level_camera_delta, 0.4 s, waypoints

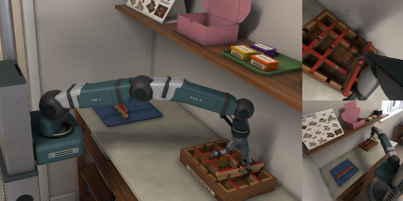R 321 801 1172, -53 83 -19, 79 56 23, 96, tips 15 -36 106, 24 129 107, 2 130 108. Base. Camera 908, 2 42 91, 100 -5 0

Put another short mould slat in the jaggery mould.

R500511500500500500500t500500500i474502492m523491502 B500500500
